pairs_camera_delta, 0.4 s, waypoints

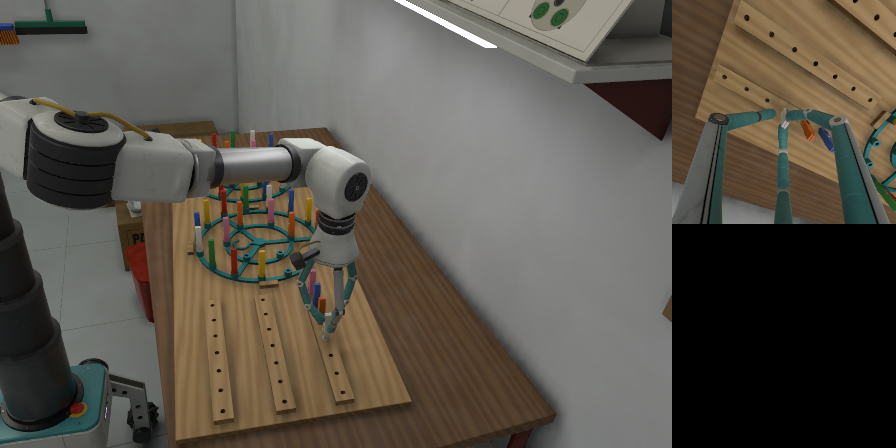R -14 173 1008, -7 84 54, -24 -54 80, 16, tips 0 -21 200, 10 4 199, -11 4 199. Base. Camera 769, 7 -84 -54

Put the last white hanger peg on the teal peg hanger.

position x=+3 y=-68 z=-27 grip=-15 thumb thumb_x=+0 thumb_y=+0 thumb_z=+0 index index_x=-6 index_y=-1 index_z=-2 middle middle_x=+6 middle_y=-1 middle_z=-2 | base forward=+0 left=+0 turn_left=+0.0
